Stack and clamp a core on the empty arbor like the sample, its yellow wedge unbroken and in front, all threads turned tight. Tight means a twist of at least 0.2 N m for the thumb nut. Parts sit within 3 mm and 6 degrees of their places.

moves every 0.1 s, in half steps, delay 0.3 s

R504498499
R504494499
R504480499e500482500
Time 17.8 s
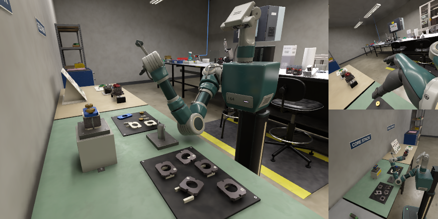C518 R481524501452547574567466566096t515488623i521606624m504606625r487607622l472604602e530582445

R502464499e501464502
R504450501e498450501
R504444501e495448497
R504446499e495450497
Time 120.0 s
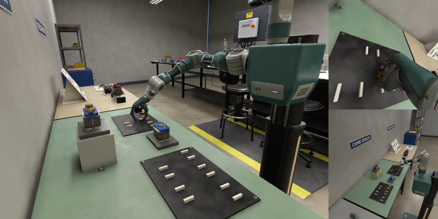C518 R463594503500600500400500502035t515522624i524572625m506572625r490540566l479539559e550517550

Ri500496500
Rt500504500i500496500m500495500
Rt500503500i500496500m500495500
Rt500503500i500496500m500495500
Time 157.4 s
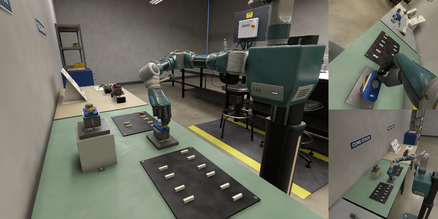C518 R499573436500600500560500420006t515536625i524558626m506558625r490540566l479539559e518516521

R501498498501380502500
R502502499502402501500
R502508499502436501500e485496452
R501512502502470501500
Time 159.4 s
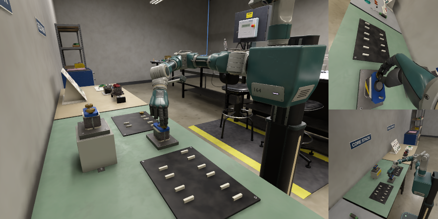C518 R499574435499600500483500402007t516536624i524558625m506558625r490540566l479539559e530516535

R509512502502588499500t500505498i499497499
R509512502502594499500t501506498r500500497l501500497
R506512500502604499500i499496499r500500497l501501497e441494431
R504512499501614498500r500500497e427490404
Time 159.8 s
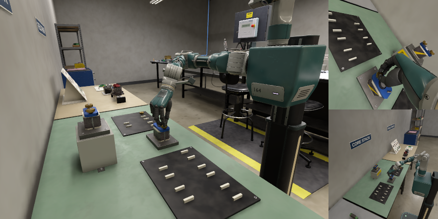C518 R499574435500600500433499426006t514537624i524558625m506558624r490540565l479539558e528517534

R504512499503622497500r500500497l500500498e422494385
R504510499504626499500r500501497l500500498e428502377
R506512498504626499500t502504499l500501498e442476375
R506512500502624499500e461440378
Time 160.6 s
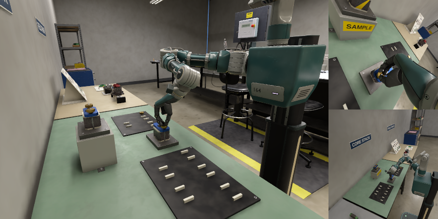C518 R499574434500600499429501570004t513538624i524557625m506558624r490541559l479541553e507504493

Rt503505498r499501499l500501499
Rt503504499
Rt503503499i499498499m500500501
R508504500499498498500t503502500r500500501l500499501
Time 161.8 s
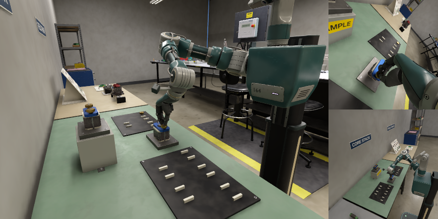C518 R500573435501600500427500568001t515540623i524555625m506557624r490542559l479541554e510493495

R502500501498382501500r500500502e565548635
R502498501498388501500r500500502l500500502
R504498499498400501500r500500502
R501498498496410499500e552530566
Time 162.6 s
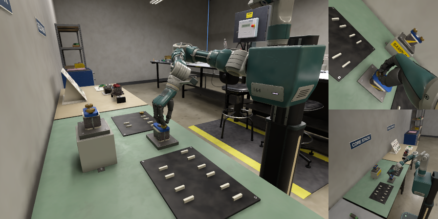C518 R500573435501600501431501428006t515536624i524557626m506558625r490541565l478540559e529506533

R500500500498424501500e490534494
R500500500498420501500e481526485
R499498498498416501500e472524475
R501498498500402500500
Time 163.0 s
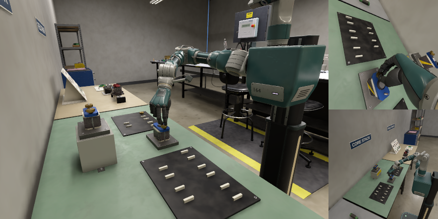C518 R499573436500600501478501402006t515536624i524557626m506558625r490540566l479540559e529511535

R501500498499392498500
R501504496498414499500
R503512497500450500500
R504518501
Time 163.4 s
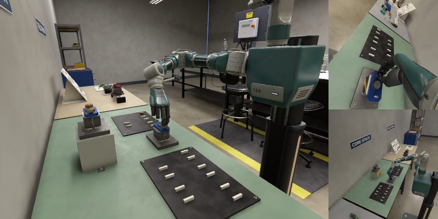C518 R499573436500600501541501409006t515536624i524557626m506558625r490540566l479540559e521515526

R505528503
R504538505502504499500
R502546506502512499500i501503501
R500548506504542499500m500503501
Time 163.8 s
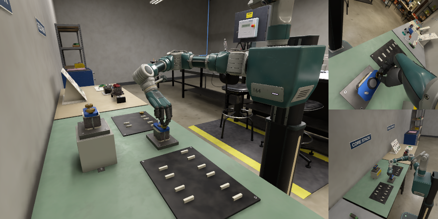C518 R499574435500600499567499426005t515536625i523556625m506556625r490540566l479540559e518516521

R500548508506572500500t501503499i501505502
R500548508506590498500i501506503m500503502
R500546508506594498500t505504499i501508503
R500546508505588496500t508504500m500502503
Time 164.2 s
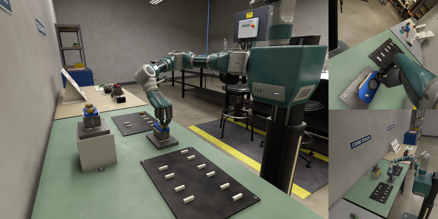C518 R499574434500600498552498415006t512534625i523553624m506556624r490540566l479540559e522516526

R500546508505582496500t509504500i502511504
R502546508505580496500t510505500i502512504e519500517
R502548508505580496500t511505500i502513505
R504548507505582495500t512505500i502514505m500501504
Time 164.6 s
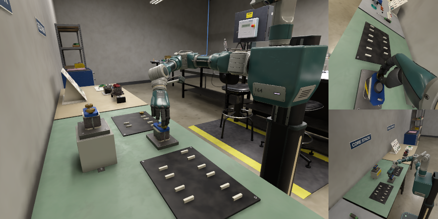C518 R499574434499600498494498400005t509535624i523552623m506558624r490540566l479540559e529517535

R504548507506588492500t513505500i502516505
R502548508504592493500t512505499i503517504
R502548508505596495500i503518504m499497503
R504548507505598495500t510505498i503519504
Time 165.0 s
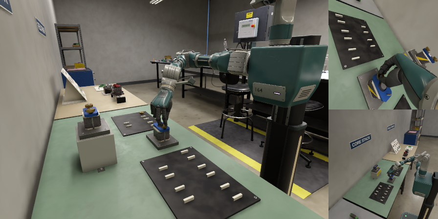C518 R500574434498600498443497418005t512536625i523551624m507560625r490540566l479540559e529516535

R504548507504598493500i502509502m499496503
R507548510504598491500t509507498i499492498m498496503
R507546510504598493500i498488497m498494502e440514405
R513542509504598493500t501504499e448514403
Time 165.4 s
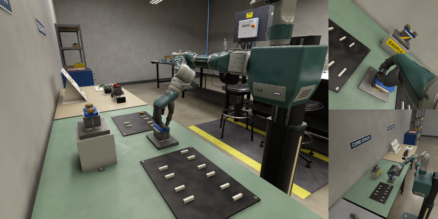C518 R499574433497600499405496469016t516535625i525569628m507561626r490540566l479540559e519517523

R512526505503596495500t498503499m499492500e457504406
R516526506502596493500t497502500m499492500
R519528507501596496500t495502500m499491499
R518526505501596496500t493501500m498490498
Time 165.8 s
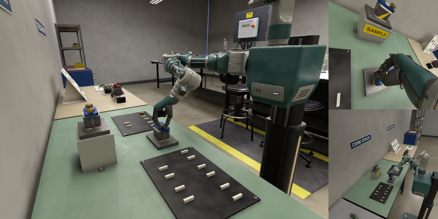C518 R497576434498600499406498535007t526538624i524558625m507562627r490540566l479540559e509517504

R521528507501596496500t491500499m497489497
R521528507500586494500t491500499m496487497
R525528508500556494500t493499500m496487497e496488478
Rt495499500m496486496
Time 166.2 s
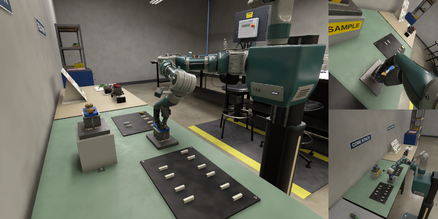C518 R496576433497600500447499585006t521539624i523558625m509562628r490540566l479540559e505517491

Rt497500500m496488497
Rm496488497
R534522503
R534512503m496488496
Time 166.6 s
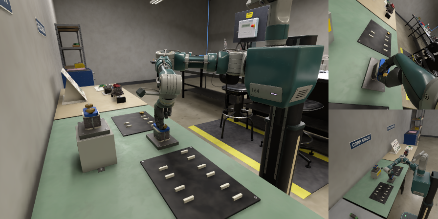C518 R495577434498600500477499597007t514536624i523558625m509559626r490540566l479540559e505513488

R536500502e501492502
R538488502500496494500t499502500e502474499
R538478502501482496500m497486494e504472505
R536478502501444496500e507480523
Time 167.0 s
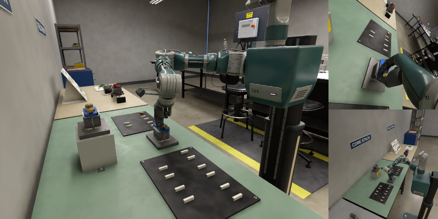C518 R495576434498600500476500597008t514536624i523558625m507560627r490540566l479540559e505512488

R514488498498408499500m500482491e512482544
R496500499498390499500t500500499m501500499e520484563
R494504502499386498500t502499500m501509503
R499502502500422500500m502510504
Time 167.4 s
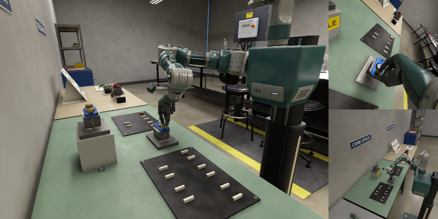C518 R501572434500600500443500582000t513537624i523558625m504547622r490540566l479540559e507507492

R504498501499466502500
hold
Rm501501500
R501500498
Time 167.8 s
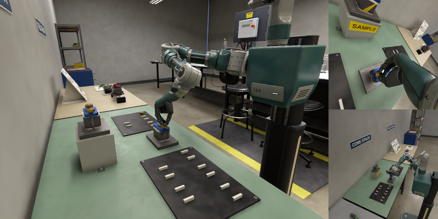C518 R499573435500600500409500541006t515536624i523558625m505556625r490540566l479540559e510506504

hold
hold
R504500501500472500500
R504502501500430500500
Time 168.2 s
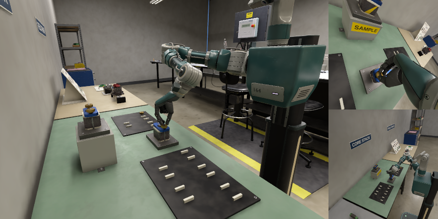C518 R499573435500600500408500540006t515536624i523558625m506557625r490540566l479540559e510506504

R503500503500400500500e554514610
R504500505499388498500
R502498501498390501500
R502500499498396501500
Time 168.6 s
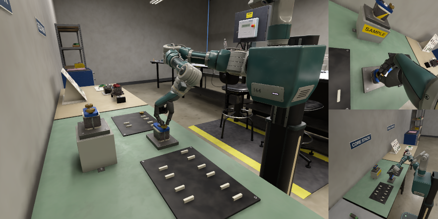C518 R499573435501600500400501501006t515536624i523558625m506557625r490540566l479540559e515507515

R500498500498404501500e558516567
R500498500498410499500
R500498500496416499500
R499502498496430499500
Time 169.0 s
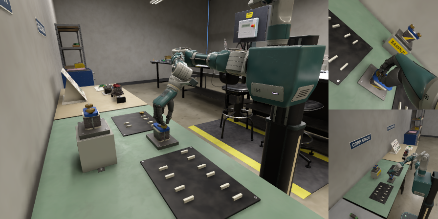C518 R500573436500600502425501433006t515536624i523558625m506557625r490540566l479540559e528512533

R499506498496452501500
R501514498498474501500
R504522501
R505532503502502499500m500501501
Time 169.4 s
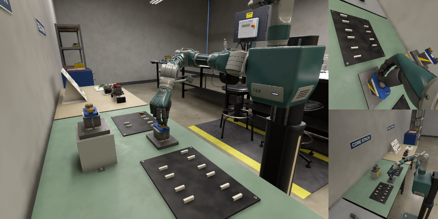C518 R499573435500600500466500406006t515536624i523557625m506557625r490540566l479540559e530513536

R505542505503506497500m500502501
R505548505505520496500i501503502m500503502
R505550505505546495500i502504502m500504502
R506550507507566494500t501502500i502505503
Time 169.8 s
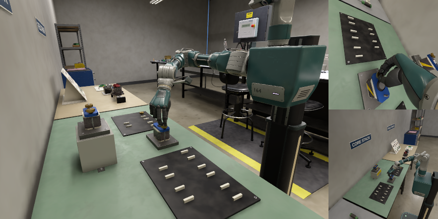C518 R499574435498600498468497405004t515535624i523554624m506555624r490540566l479540559e530513536

R506550507507578494500t503502500i502507503m500504503
R506548507505586495500i502509504m500504503
R506548507502592493500t507502500i502511504
R504548507502596493500t509502501i502513505m500502504
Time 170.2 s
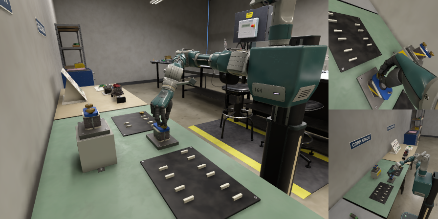C518 R499574434497600499435497424004t510536624i523551623m506557624r490540566l479540559e529514534

R504548507504596493500t510501501i502515505
R504548507504596493500t512501501i503517505
R504548507502596491500t512501500i503519505m499499504
R507548509502596491500t512501500i503520505
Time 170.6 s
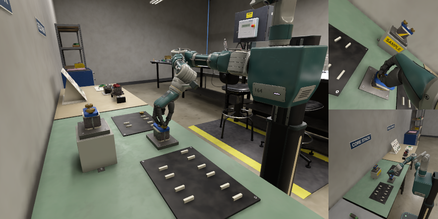C518 R499574434496600498403496477003t510537624i522550624m507560624r490540566l479540559e519513522

R507548509502596493500t511501500i504520505e458522410
R508550508504596493500i504520504m499498504e464504410
R510550507502596491500t498500500i504522504e474478414
R515548508500592492500t493499500i502511502m499497505e483462426
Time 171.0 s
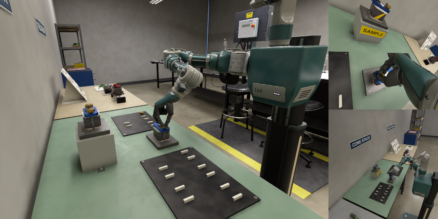C518 R498574433496600498409497541004t521537624i522552624m507560624r490540566l479540559e509513504

R520542505498572494500i498491498e491472444
R523542502499548496500t492501499i498486497m499502508e494488464
R523542500499534496500t491503499e495498474
R523542500499530496500t491504499i499495499m499505509e496500478
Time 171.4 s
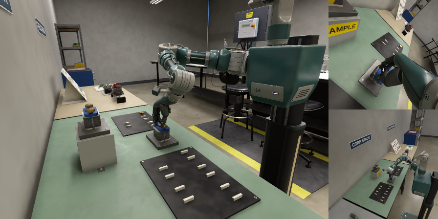C518 R496575435498600500447499585012t521534625i526569628m506553621r490540566l479540559e506504490

R522542498499528496500t491505498m499505508e497498474
R526546495498528494500t491506498e505454453
R524544497499524496500t491507498e514426440
R523544500499516498500t492507498m499504508e512452453
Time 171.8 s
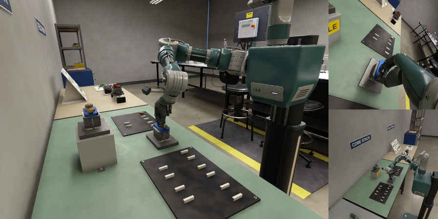C518 R496574435498600501467499594008t518533625i524558626m506554623r490540566l479540559e507500486

hold
Rt495506498
hold
R524534497t496502498i500505500m499510507
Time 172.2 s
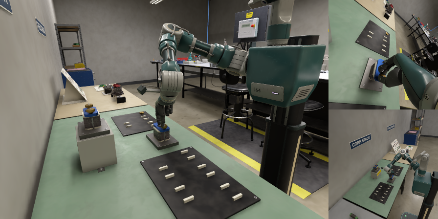C518 R496574434498600501477498597007t513535625i523557626m506556624r490540566l479540559e510487478

R524508497t496495498i500510500m499518507
R520480511499496496500t497487498i500515500m498526506
R505448540500486500500t502485500m498526504
R479436574499474504500t505489501m499515499
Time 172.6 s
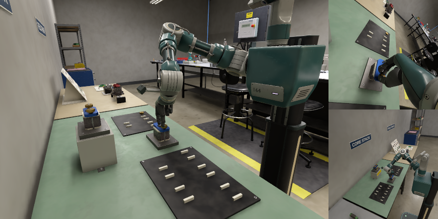C518 R497574434500600501476499597010t510535623i523562626m506558625r490540566l479540559e510486479

R465458603501460504500m501497496e537486625
R459488620503450503500t503499501m502492496e538534651
R458504622503446503500e546586672
R458508622505446503500m501497499e564622677
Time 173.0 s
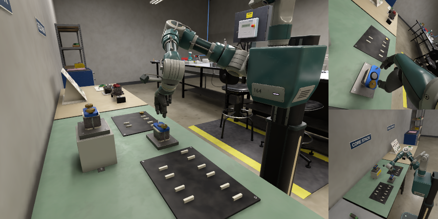C518 R494564447499600501460499591042t514520624i523573626m505581628r490540566l479540559e516482497

R458510622505446503500e589636662
R458512622505448505500m500499500e610636641
R457516626505448505500
R455518629505448505500
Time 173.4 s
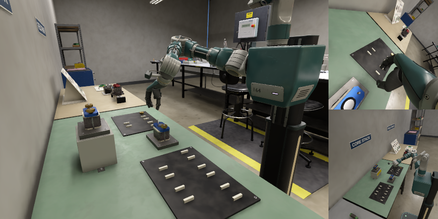C518 R484565472498600502428497569038t515521624i523573626m506574625r490540566l479540559e528503532

R454520625505448505500
R456524625505448505500e616576544
R456528625505448505500
R458530622504448505500
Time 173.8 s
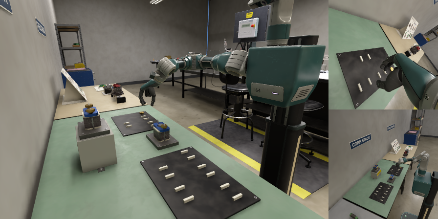C518 R474569498495600504408494539038t515521624i523573626m506573625r490540566l479540559e553524551

R458532618504450505500e553524510
R464528602504458505500e528514505
R472520577504470505500e509504502
R483510549503482503500
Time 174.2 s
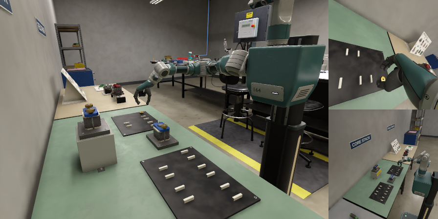C518 R465575523492600505400491503038t515521624i523573626m506573625r490540566l479540559e569533556

R491504521
R499500504501498502500
hold
R502498499500500500500
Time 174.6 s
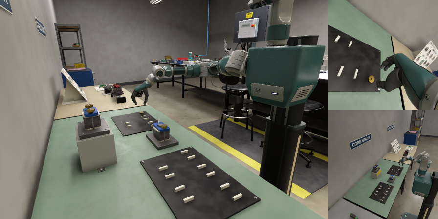C518 R460578534489599505401490487038t515521624i523573626m506573625r490540566l479540559e570533556

hold
hold
R505522495498500492500t500503500i500498500m500498500
R507546494494500485500t501507499i500496499m500496499r500500498l500500499
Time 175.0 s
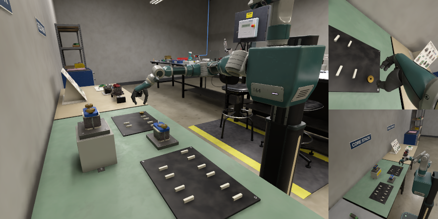C518 R460578534489599505401489487038t515521624i523573626m506573625r490540566l479540559e570533556

R507560494493500483500t500501500i500499500m500499500r500501500l500499500
R505560495494500487500r500500501e480494495
R505550496498500492500r500500501
R504536499
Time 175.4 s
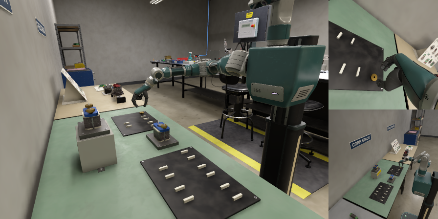C518 R461586534497600502401497487031t515525624i523570625m506571625r490540565l479539559e567531555

R504518499500500500500
hold
hold
Rt500503500i500496500m500497500
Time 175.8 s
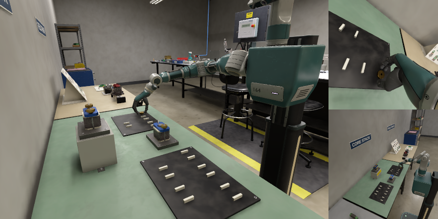C518 R462594533501600501401501487035t515522624i523572626m506572625r490540566l479539559e565530555

R503496495t500505500i500494500m500495500
Rt500505500i500494500m500495500
Rt500505500i500494500m500495500
Rt500504500i500494500m500495500
Rt500504500i500494500m500495500
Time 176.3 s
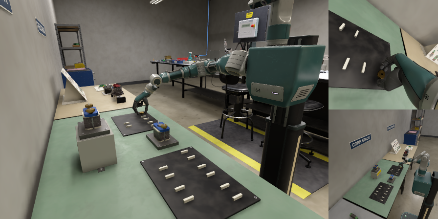C518 R462594533500600500401500487028t515525624i523567626m506569625r490540566l479539559e565530555

Rt500501500i500498500m500499500
Rt500507498i500497498m500498498r500500499
Rt501513496i499495497m500496497r500500497l501501498
Rt501516495i499493497m500494497
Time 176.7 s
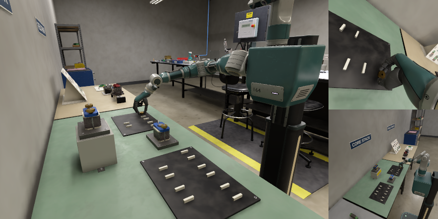C518 R462594533500600500401500487021t515527625i524562626m506564626r490540566l479539559e565530555

R502498499t502514496r500500497l501501497
Ri499492498m499493498r500500497
Rl500500498
Rr500500497l500500498
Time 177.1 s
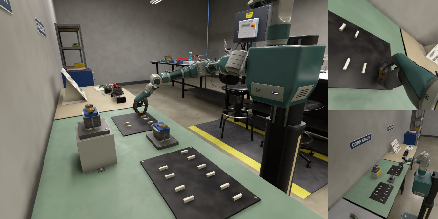C518 R462594533500600500401501487019t515530624i524563625m507565625r490540564l479540557e565530555

R501496498
R501480498500498500500t501513496i498493498r500501497l500501498
R503460497500492500500
R503434497500476500500r500501497l500501498
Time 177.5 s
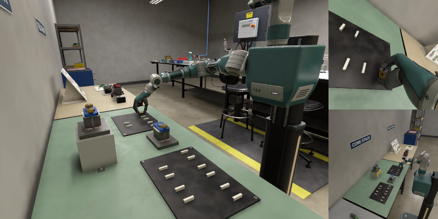C518 R462594533500600500401501487018t515530624i524562625m506564625r490540560l479540555e565530555

R503418497500458500500e493504498
R503408489498444501500e486502496
R507412479498436499500r500501499l500501499e475496492
R512428463499434498500
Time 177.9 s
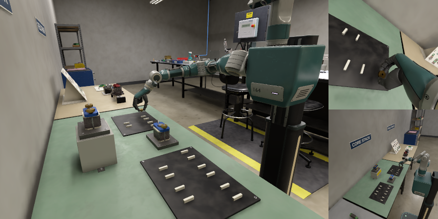C518 R462584533500600501403501476018t515530624i524562625m506564625r490541558l478541553e565531555

R517448451500432500500
R522470440500432500500r499501499l500500499
R525482433499432498500
R527492426499432498500
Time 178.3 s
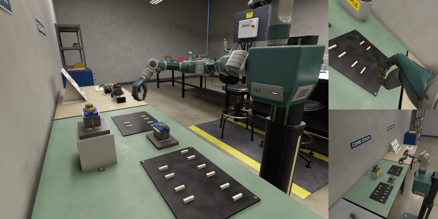C518 R463568528500600500423501437018t515530624i524562625m506564625r490542556l478542551e560529554

R528498422499432498500
R530500421499434498500
R530500423499434498500
R531498425498434501500
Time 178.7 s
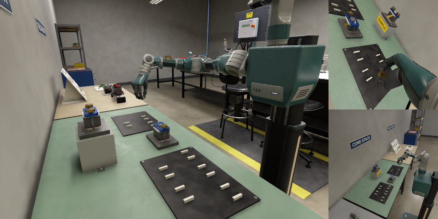C518 R468565514500600501461501408018t515530624i524562625m506564625r490543556l478542551e553524551

R529500425498432499500
R529500425499432498500
R527500426499434498500
R529500427498434501500
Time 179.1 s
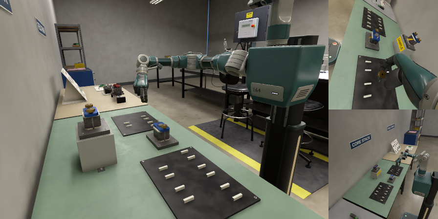C518 R474565498500600501508501400018t515530624i524562625m506564625r490543556l478542551e544518546

R527500428498434501500
R528500430500432500500e444470447
R527500428499432498500e441470440
R526500430499434498500t500513497r500501500e448474440
